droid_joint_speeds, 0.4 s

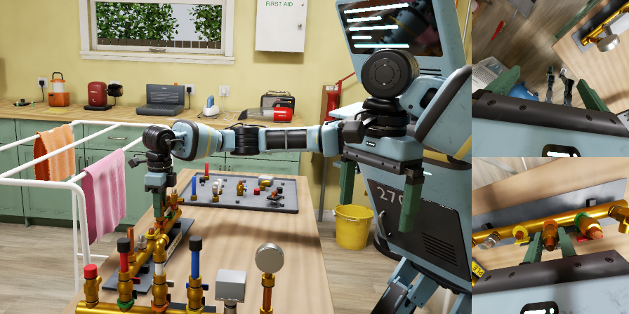R joints 106 49 -68 66 -103 99 53, 605 -438 106, 0 0 -100, -62 -78 0, 30. L joints 133 39 -72 96 -75 116 -118, 487 210 323, 0 0 -100, 0 -100 0, 110. Torso joints 385. Base. Camera 984 629 556, -49 -84 -25, -87 50 4

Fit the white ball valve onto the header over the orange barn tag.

[-0.07, -0.01, -0.01, -0.02, -0.01, -0.08, -0.01, 0.84, 0.00, -0.01, 0.00, -0.01, 0.00, 0.00, -0.01, 0.00, -0.001, 0.000, 0.000, 0.000]
